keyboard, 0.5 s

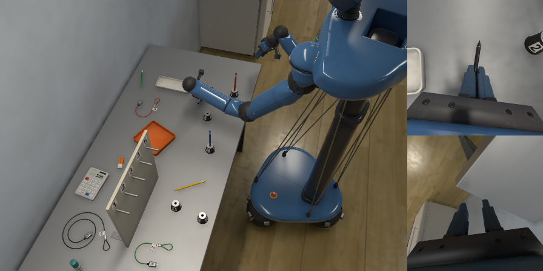R 286 1387 1600, -36 89 28, -81 -15 -57, 30. L -23 1457 1374, 32 81 49, 83 0 -55, 8. Base. Camera 1476, -2 80 60, 100 2 0

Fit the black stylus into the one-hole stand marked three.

L> a13 r50 s8 i1 j11 x8
